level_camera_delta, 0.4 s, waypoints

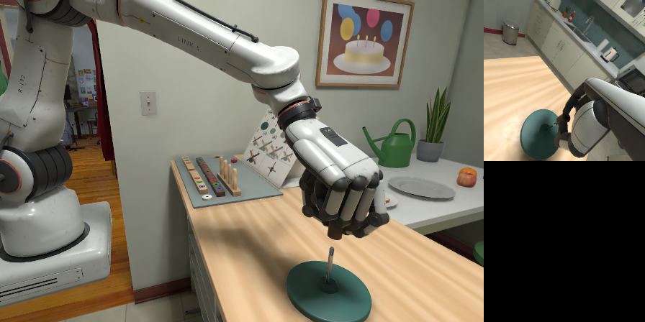R 163 235 378, 0 100 0, 67 0 -74, 7, tips 24 46 154, 26 84 157, 9 64 89, -14 61 79, -31 59 72. Base. Camera 367, 0 28 96, 100 -1 0

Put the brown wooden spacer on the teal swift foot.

R499510500500500500493t501506498i501493496m500500500r500500500l501500500 B500500500
